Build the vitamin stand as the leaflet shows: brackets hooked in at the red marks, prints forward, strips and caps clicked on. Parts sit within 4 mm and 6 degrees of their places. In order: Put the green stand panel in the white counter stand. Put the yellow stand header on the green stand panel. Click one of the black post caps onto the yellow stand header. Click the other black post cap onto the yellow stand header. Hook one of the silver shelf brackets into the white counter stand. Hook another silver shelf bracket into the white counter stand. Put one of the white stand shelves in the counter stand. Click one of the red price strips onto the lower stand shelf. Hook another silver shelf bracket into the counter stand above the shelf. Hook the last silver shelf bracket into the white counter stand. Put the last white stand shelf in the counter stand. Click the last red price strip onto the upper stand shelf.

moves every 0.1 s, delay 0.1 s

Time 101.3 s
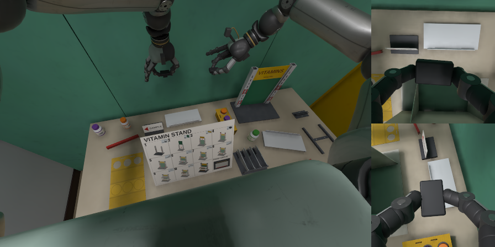C557 R532596381430571491487500599018t500480643i523589640m500516646r477581644e615546317 L480600377495598519598502517034t500527645i523422645m500476646r477422645e442512301

B499448500
B499445500
R500499498 B500443500
B500440500
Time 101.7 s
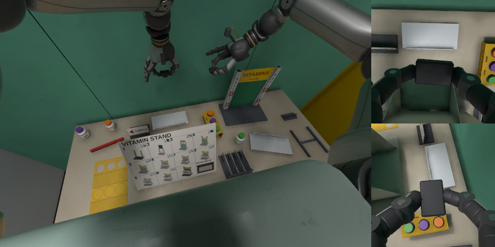C557 R532596381431571491487500599018t500480643i523589640m500516646r477581644e612546316 L480600377495598519598502517034t500527645i523422645m500476646r477422645e439512300

B500440500
B500441500
B500441500
B499440500
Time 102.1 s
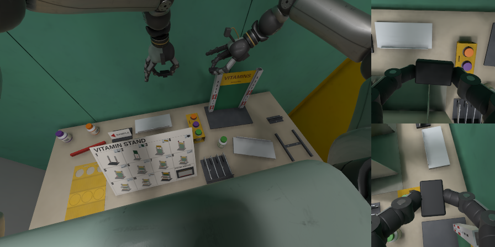C557 R531596381430571491487500599018t500480643i523589640m500516646r477581644e611546316 L479600377495598519598502517034t500527645i523422645m500476646r477422645e438512300

B499440500
B500442500
B500446500
B500448500
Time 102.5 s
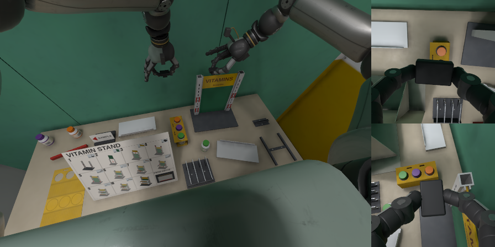C557 R531596381430571491487500599018t500480643i523589640m500516646r477581644e611546316 L480600377495598519598502517034t500527645i523422645m500476646r477422645e438512300

B500451500
B500456500
L497499497 B500459500
B500463500
